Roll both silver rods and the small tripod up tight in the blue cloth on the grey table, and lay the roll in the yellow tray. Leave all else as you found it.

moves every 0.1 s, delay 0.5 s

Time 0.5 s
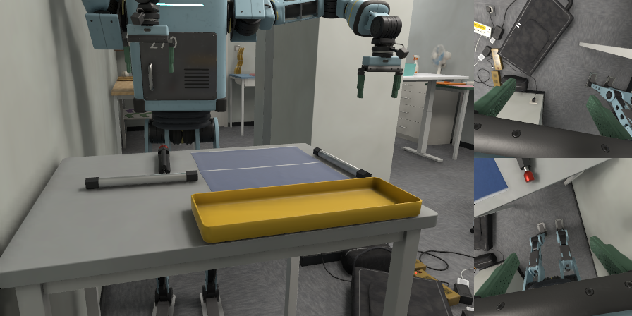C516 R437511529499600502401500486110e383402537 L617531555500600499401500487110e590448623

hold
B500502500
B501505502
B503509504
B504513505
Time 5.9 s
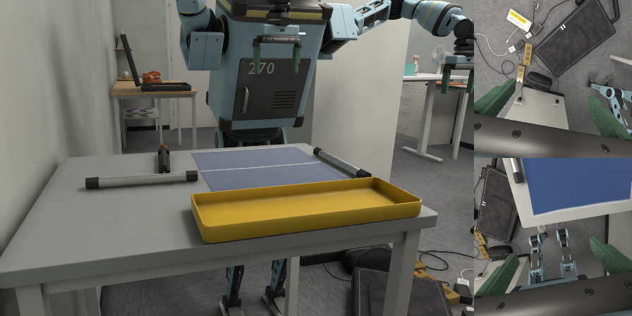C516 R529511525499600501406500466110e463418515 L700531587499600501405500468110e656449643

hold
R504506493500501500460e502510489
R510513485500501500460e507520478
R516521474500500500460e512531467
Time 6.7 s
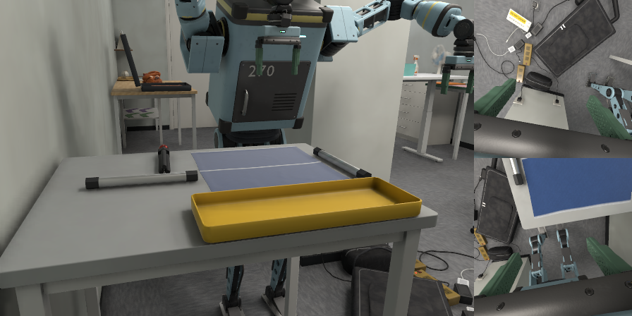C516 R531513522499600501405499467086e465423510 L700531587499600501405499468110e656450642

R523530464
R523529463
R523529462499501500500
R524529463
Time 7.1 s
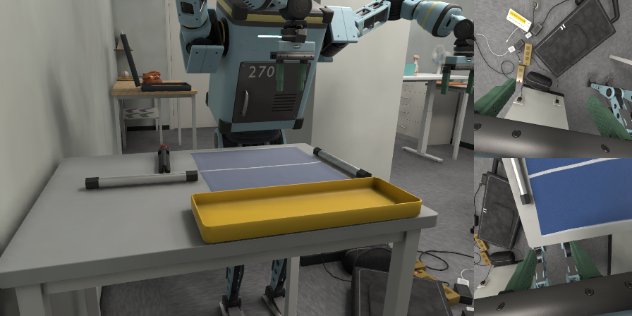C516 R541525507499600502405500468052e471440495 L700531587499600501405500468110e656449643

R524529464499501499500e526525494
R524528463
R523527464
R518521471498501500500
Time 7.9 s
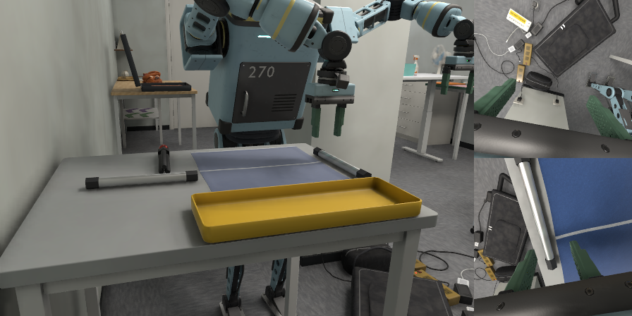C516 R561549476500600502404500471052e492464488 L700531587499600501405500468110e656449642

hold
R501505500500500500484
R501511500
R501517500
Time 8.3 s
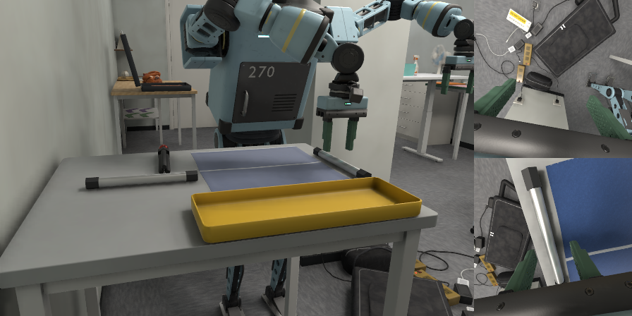C516 R565553471500600501404500472052e496469488 L700531587499600501405500468110e656449642

R501519500
R501519500
R500514499
R500508500
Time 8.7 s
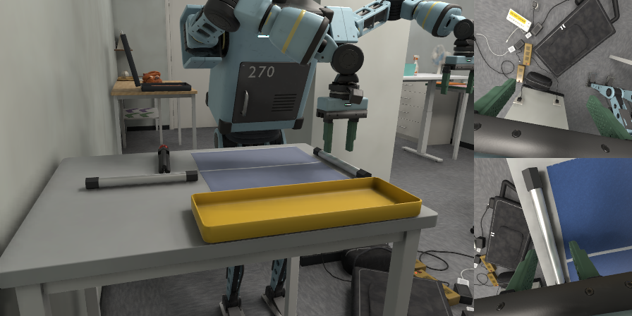C516 R565556471500600501404500472036e496470488 L700531587499600501405499468110e656450642

hold
hold
hold
R500500500500500500464
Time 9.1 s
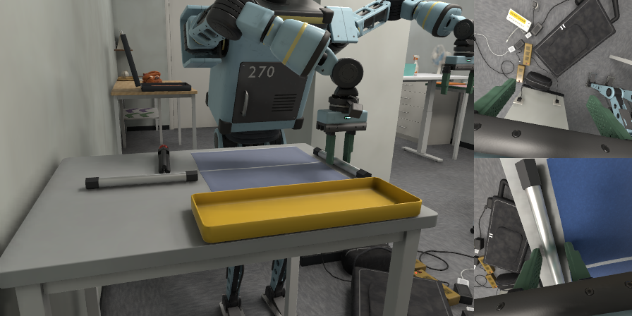C516 R565563471500600501404500472036e498475487 L700531587499600501405499468110e656450642

hold
hold
hold
R500495500
R500487500
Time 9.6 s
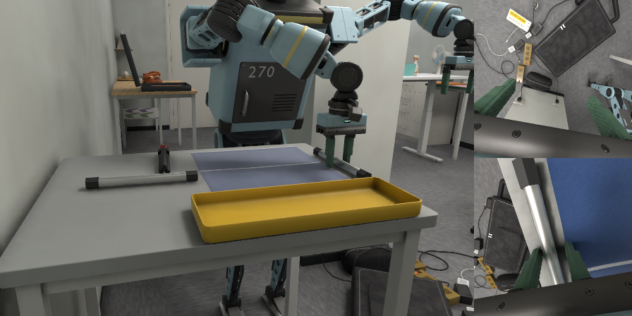C516 R565564471500600501404500472036e498475487 L700531587499600501405499468110e656450642

R498477498500503500500e496484501
R494471495500508500500e492480501
R489474491500512500500e489482500
R486485489500516500500
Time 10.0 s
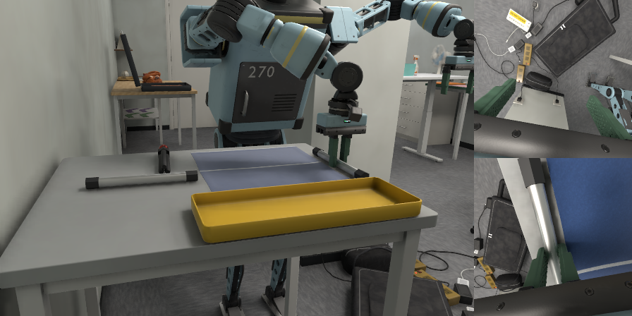C516 R565563471500600501404500472018e498475487 L700531587499600501405499468110e656450642

R484495489500518500500
R484499488500518500500
R485499488500518500500
R485499487500518500500
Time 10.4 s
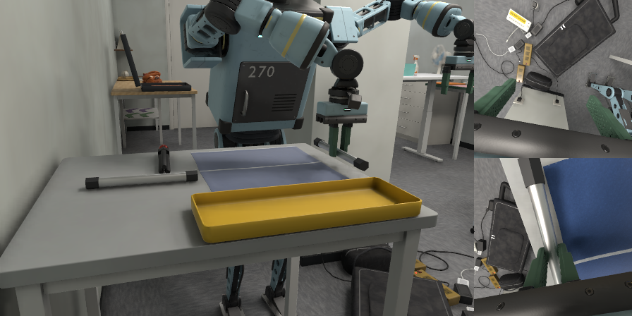C516 R564553469501600500402501479018e494468488 L700531587499600501405499468110e656449643

R485499488500518500500
R484500488500518500500
R484500488500518500500e487502497
R484500488499518500500e486505496
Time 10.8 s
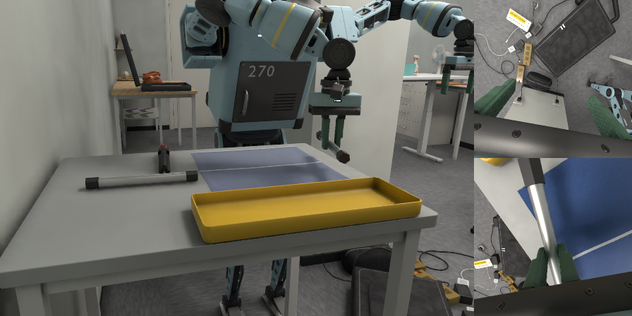C516 R557551464500600500400500505018e489466487 L700531587499600501405499468110e656449642

R485500488499518500500e489501498
R485499488500518500500
R485499488500518500500
R484501489500518500500e486506497
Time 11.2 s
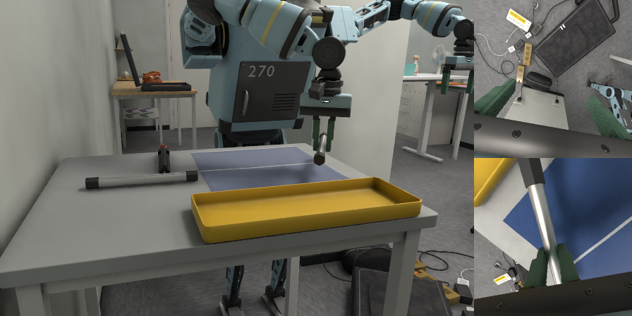C516 R550551459500600501405500532018e484466486 L700531587499600501405499468110e656449642

R484500488500518500500e484506498
R483500488500518500500e487505498
R485498487499518499500e490500499
R485500489500518500500e491500500
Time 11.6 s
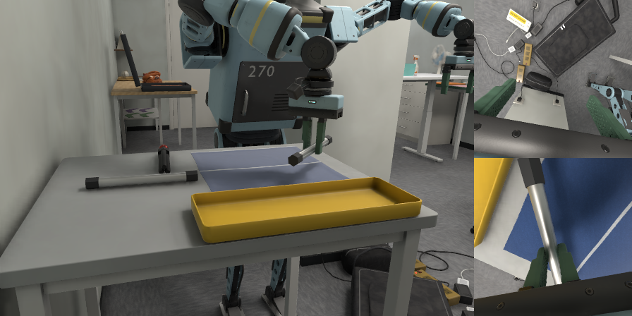C516 R544551454500600500417500556018e480466485 L700531587499600501405499468110e656449642

R485499488500518500500e490501500
R484499488500518500500e488505499
R484504489500518500500e489509498
R485507488499517500500
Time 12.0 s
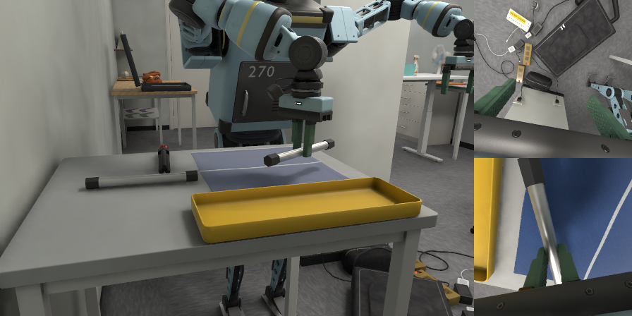C516 R537550448500600500435500576018e474468484 L700531587499600501405500468110e656449642

R488517491500513500500
R494528495500507500500
R498529499
R500519500
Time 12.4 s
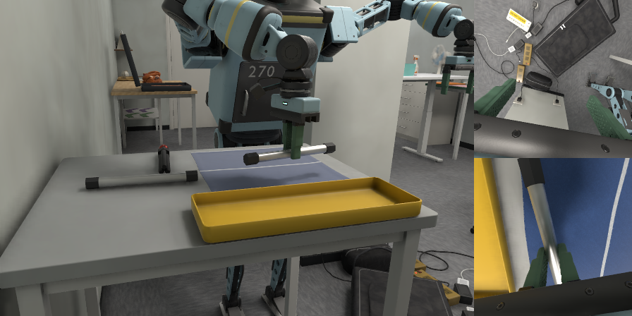C516 R531551444500600500458500591018e470470483 L700531587499600501405499468110e656449642

R501507500
hold
R500501500
hold
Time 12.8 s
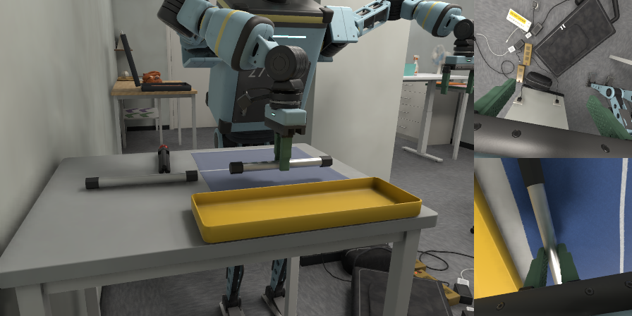C516 R527560440500600500473500596018e470476483 L700531587499600501405500468110e656449642

R500500500
R500499500500500500534
hold
hold
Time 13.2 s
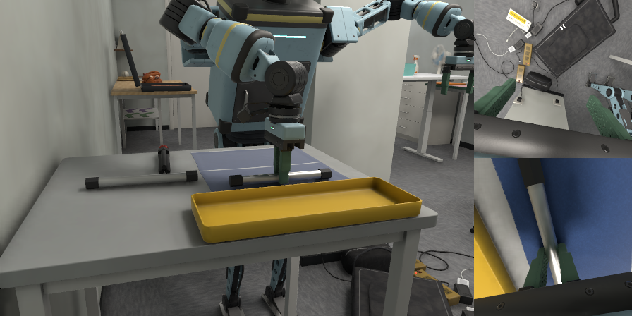C516 R527563440500600500473500596018e470477483 L700531587499600501405499468110e656449642

hold
hold
hold
R500496500
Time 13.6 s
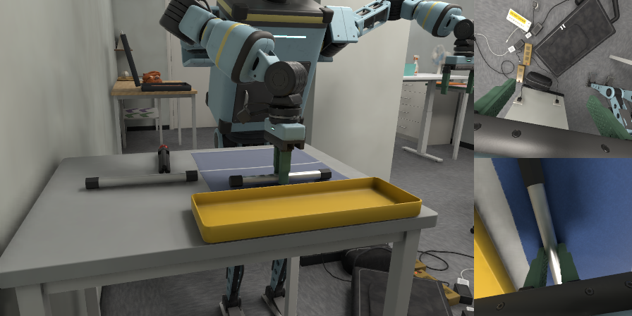C516 R527563440500600500473500596030e470477483 L700531587499600501405500468110e656449642

R500487500
R496476500
R488468500
R474472499500501500500
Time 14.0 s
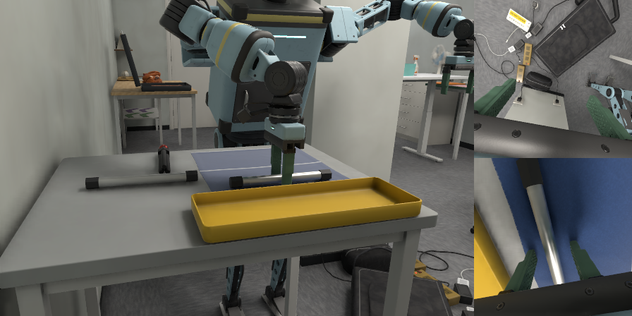C516 R527563440500600500473500596052e470477482 L700531587499600501405499468110e656449642

R460488499
R450500498
R448503498
R448502498
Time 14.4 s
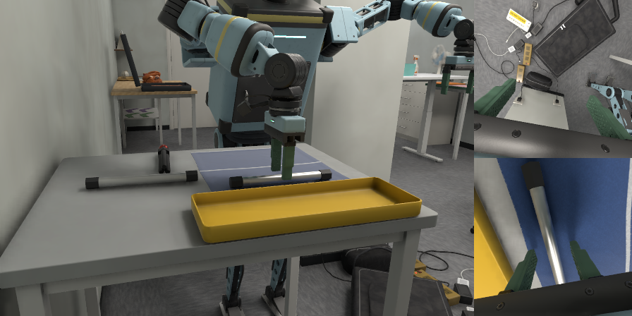C516 R526558440500600500473500596052e468474483 L700531587499600501405499468110e656449642

R448503499500501500500
R449503499501501500500e460511514
R448503498e462514515
R448503498
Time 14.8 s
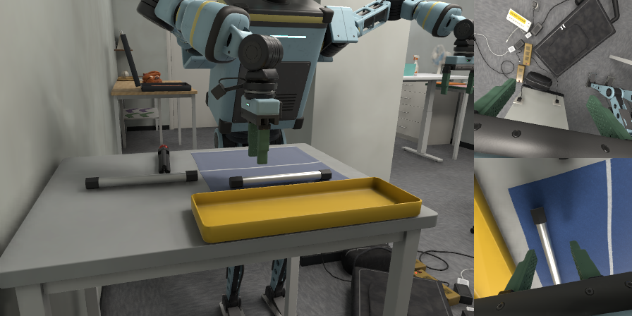C516 R508551439500600500474501597052e450470486 L700531587499600501405499468110e656449642

R448502498500501501500
R449502498
R448502498
R454503499
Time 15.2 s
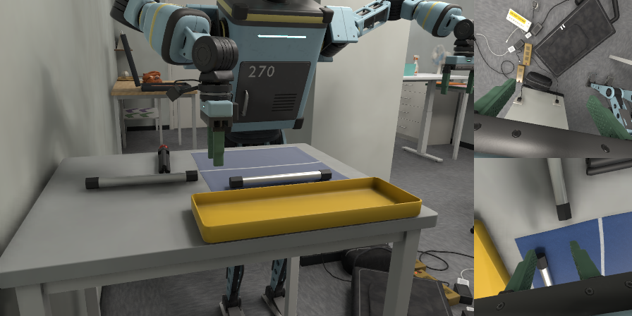C516 R486552438501600500475500597052e433473492 L700531587499600501405499468110e656449643

R465502500
R480501499
R492500499
hold
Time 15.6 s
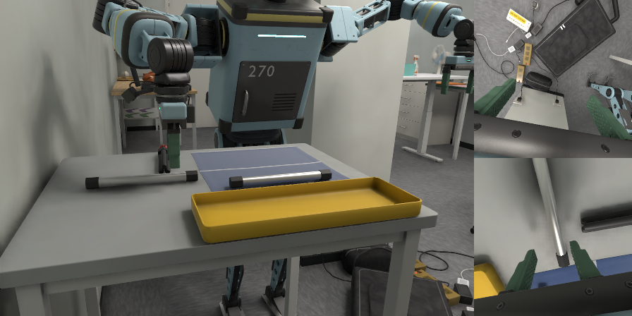C516 R464553437500600500475500597052e420476499 L700531587499600501405499468110e656449643

hold
hold
R501506500
R502512499
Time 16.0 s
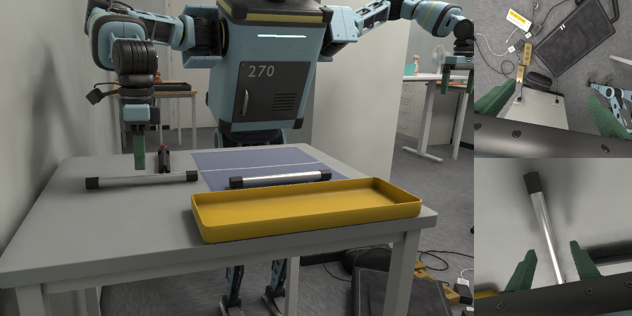C516 R451554437501600500475501597052e416477502 L700531587499600501405499468110e656449643

R502517498
R502519498
R501518499e505503496
R501514499
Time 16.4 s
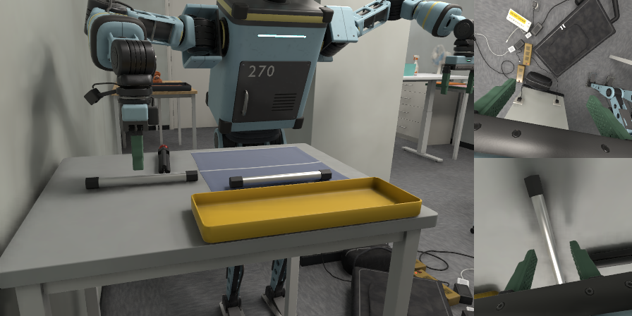C516 R451554437500600499475501597052e416478502 L700531587499600501405499468110e656449642

R501507499
hold
hold
R500500500500500500460
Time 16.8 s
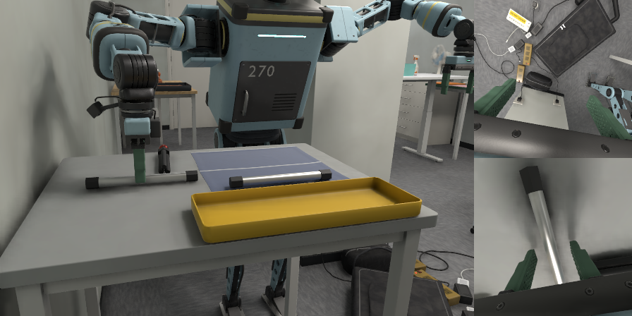C516 R452561436500600500476500597052e418480501 L700531587499600501405499468110e656449642

R500500500500500500460
R500500500500500500460
R500500500500500500465
hold
hold
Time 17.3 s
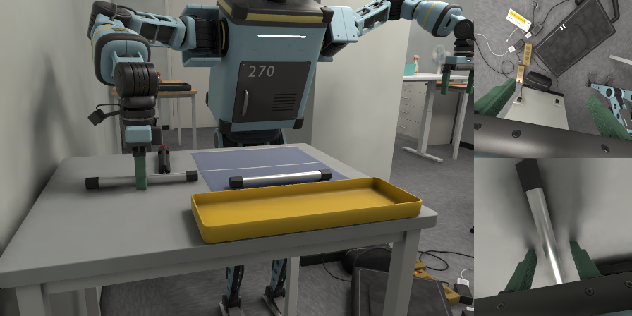C516 R452564436500600500476500597052e419480499 L700531587499600501405500468110e656449642

R500499500
R500491500
R502481500
R511472501
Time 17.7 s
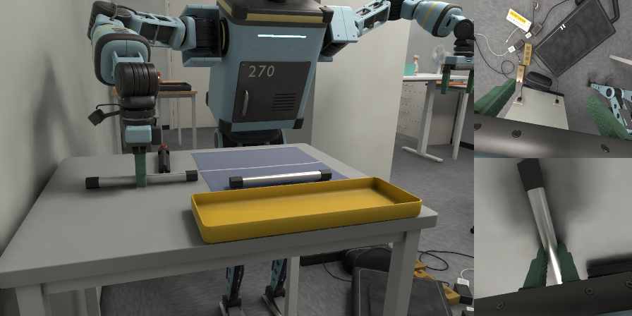C516 R452564436500600500476500597018e419480499 L700531587499600501405499468110e656449642

R523469503
R538478505
R548492508e519491487
R553499509500499500500e523493485
R554499508e527493484
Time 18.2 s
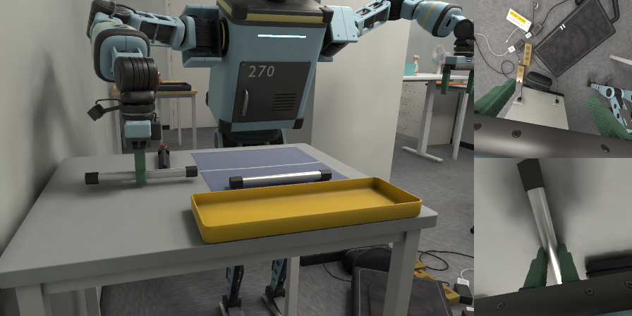C516 R452560436500600500476501597018e418479500 L700531587499600501405499468110e656449642

R554499508
R553500509
R553501509500499499500
R553499508
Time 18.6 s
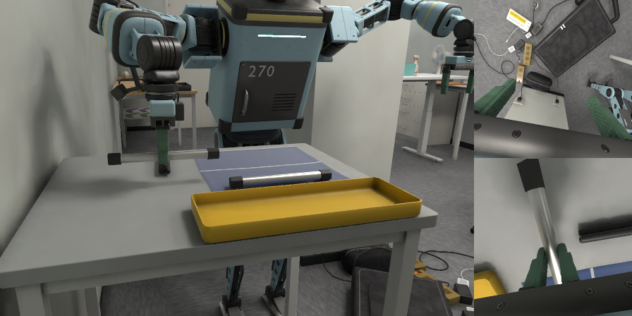C516 R469551439500600500475500597018e425474496 L700531587499600502405500468110e656450642

R553499508e538497487
R553500508e539497489
R550504508e538501491
R545510508e537506492
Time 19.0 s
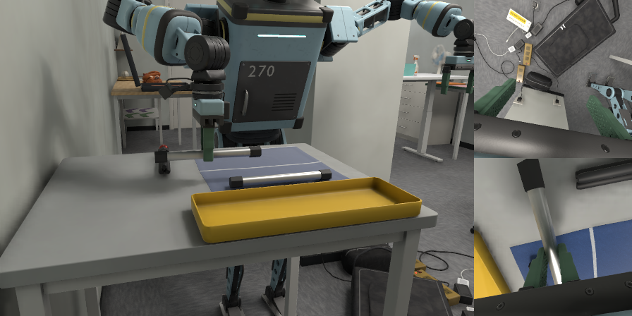C516 R492551443500600500475500597018e438473489 L700531587499600502405500468110e656449642

R528522505
R510531502
R500526500
R499514500
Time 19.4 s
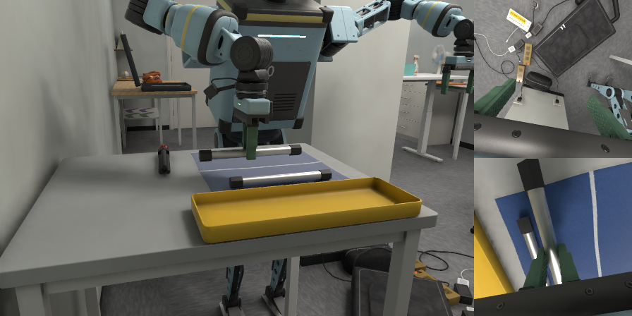C516 R515552446500600500474500597018e455472484 L700531587499600502405500468110e656449642

R500504500
R500501500
hold
hold
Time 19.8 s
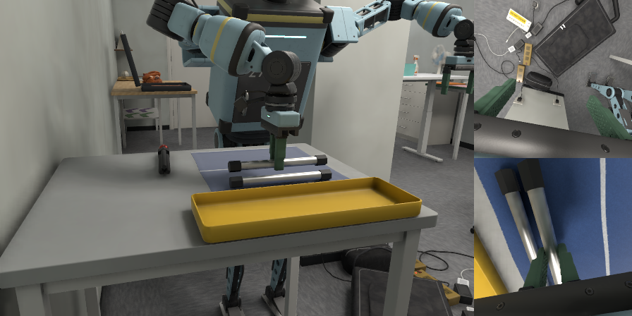C516 R525561448500600500474500597018e462478483 L700531587499600501405500468110e656449642

R500500500500500500510 L500500500500500500460
R500500500500500500508 L500500500500500500460
L500500500500500500460
L500500500500500500460
